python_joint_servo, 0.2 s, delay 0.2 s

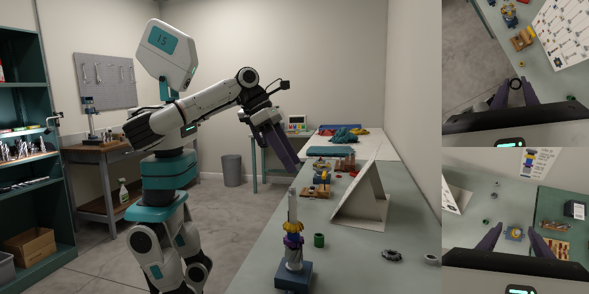R joints 104 62 -81 94 -100 89 39, 570 -382 1121, 46 -7 -88, -14 -99 0, 72. L joints 108 9 -87 92 -89 115 138, 451 71 1098, 23 37 -90, 85 -52 0, 33. Torso joints 375. Base. Camera 570 -1162 1325, -24 95 -19, 97 23 -7
right.servo_j([1.810, 1.079, -1.411, 1.638, -1.745, 1.559, 0.679])
right.gripper.move(0.072)
left.servo_j([1.890, 0.154, -1.520, 1.606, -1.553, 2.011, 2.412])
left.gripper.move(0.033)
torso.move(0.375)
base.move(0.000, 0.000, 0.000)

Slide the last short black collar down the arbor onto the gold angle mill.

right.servo_j([1.809, 1.082, -1.411, 1.640, -1.745, 1.558, 0.677])
left.servo_j([1.889, 0.152, -1.520, 1.602, -1.554, 2.011, 2.410])
left.gripper.move(0.000)
base.move(0.016, 0.000, -0.069)
